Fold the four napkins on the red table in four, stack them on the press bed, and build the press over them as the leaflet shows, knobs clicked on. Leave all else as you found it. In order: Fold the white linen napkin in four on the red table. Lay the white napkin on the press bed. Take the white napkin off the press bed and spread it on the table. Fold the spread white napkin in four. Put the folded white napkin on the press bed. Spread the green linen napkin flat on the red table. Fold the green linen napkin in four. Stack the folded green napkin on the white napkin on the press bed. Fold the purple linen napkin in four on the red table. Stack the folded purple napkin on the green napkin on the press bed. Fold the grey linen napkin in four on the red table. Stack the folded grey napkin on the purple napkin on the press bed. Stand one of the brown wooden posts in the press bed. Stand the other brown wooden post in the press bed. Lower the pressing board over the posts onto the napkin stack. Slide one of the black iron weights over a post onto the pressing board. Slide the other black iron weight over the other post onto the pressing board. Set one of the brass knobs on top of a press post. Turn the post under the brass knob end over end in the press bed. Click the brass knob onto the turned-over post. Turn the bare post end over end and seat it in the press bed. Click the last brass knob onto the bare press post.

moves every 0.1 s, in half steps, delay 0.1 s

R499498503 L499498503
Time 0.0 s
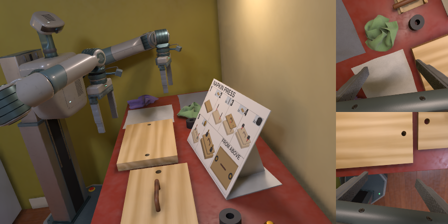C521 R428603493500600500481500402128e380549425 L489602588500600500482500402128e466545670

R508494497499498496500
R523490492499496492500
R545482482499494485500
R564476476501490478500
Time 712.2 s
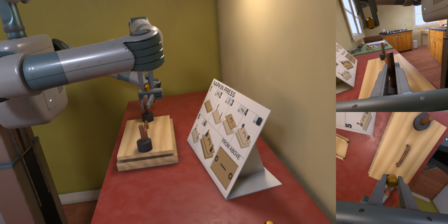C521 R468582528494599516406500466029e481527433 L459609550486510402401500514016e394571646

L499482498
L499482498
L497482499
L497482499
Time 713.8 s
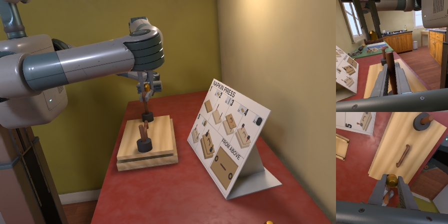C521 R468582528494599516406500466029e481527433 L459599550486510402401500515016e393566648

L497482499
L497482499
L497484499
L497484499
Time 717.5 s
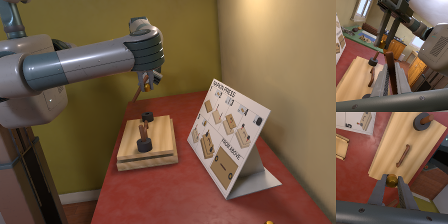C521 R468582528494599516406500466029e481527433 L459583557479508403425435511016e395557650

L498498507505500540500
L498498507505500540500
L498496505505500540500
L499496503505500540500e507512496
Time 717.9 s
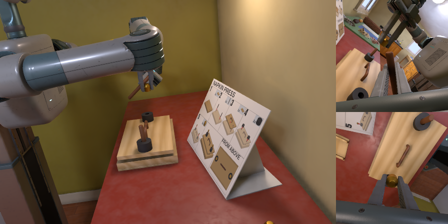C521 R468582528494599516406500466029e481527433 L459583559478506403442419508016e396557650

L499496503507500540500
L498498501507502540500e508520493
L498496501505500539500
L497498499505500539500e504524492
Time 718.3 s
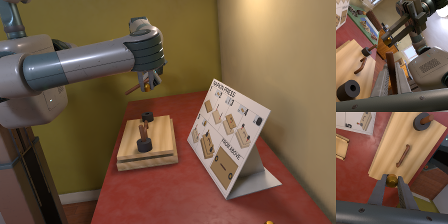C521 R468582528494599516406500466029e481527433 L459583559476504403462408505016e396559649

L497498497505500540500
L497498497505500540500e504524492
L497500497505500540500
L497502499505500540500e502522493
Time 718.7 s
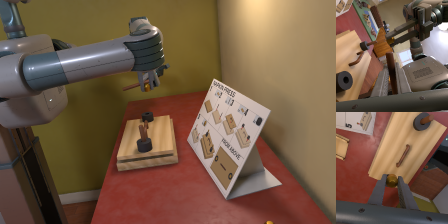C521 R468582528494599516406500466029e481527433 L459583559476501403484401503016e396561649

L497502499505500540500
L497502499505500540500e502522493
L497502497505500540500
L497504497507500540500e502522493
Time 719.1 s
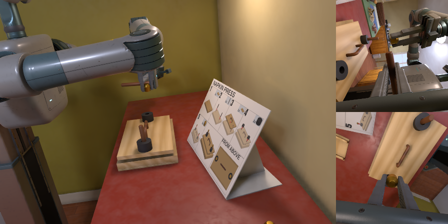C521 R468582528494599516406500466029e481527433 L459584559476499403508400499016e396564648

L497506497507500540500
L499506498505500539500e499524492
L499506498505500540500
L499506498505500540500e501522491
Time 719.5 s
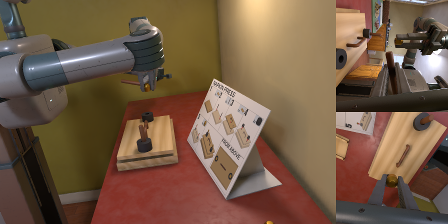C521 R468582528494599516406500466029e481527433 L459585559476496403530405496016e396567647

L499508496505500540500
L497508497505500540500e499522492
L497508497505500540500e498520494
L497506499507500540500e498520494
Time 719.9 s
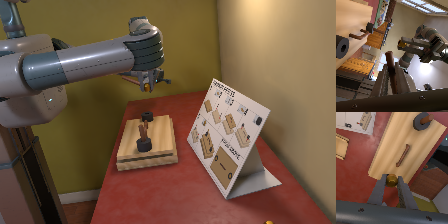C521 R468582528494599516406500466029e481527433 L459587559477494403552415493016e395569646

L499506496507500540500
L499506496505500540500e497520492
L498508494505500539500
L497510492505500539500e497518492
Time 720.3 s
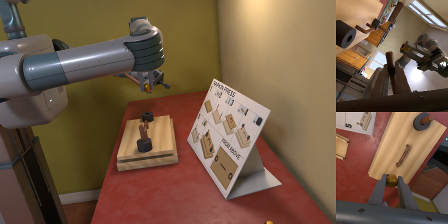C521 R468582528494599516406500466029e481527433 L459588559479492403570429490016e394571646

L497510492505500540500e498516494
L497510491505500540500e498516494
L497512491507500540500e498516494
L496514489507500540500e498516494
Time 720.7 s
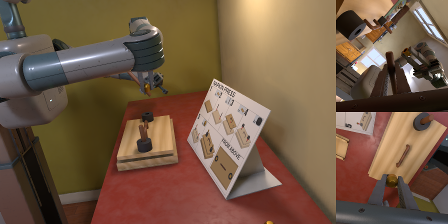C521 R468582528494599516406500466029e481527433 L459590558481490402584448488016e393573645

L498516488507500540500e500514494
L498518488505500540500e500514494
L497520486505500540500e499516492
L499526484505500540500e499524490
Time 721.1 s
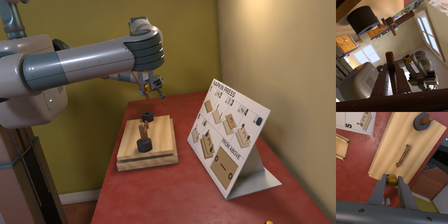C521 R468582528494599516406500466029e481527433 L459593556483490402594469487016e392575644

L500532481507500540500e497532486
L500542477506500536500e497544480
L499546473507500533500e498548475
L500544475505500528500e498546475
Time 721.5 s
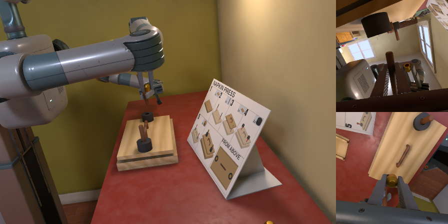C521 R468582528494599516406500466029e481527433 L459600553485489402599491486016e391581642

L499534477505500521500e499538479
L499522485
hold
hold
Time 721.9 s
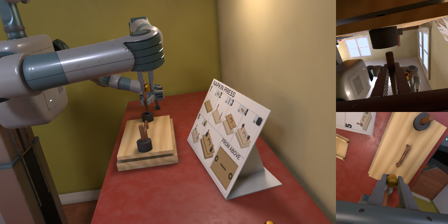C521 R468582528494599516406500466029e481527433 L460605551486490402599500486016e391586639

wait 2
L495500498
L493504498e496514493
L491506499e490520491
L491506499e490522489
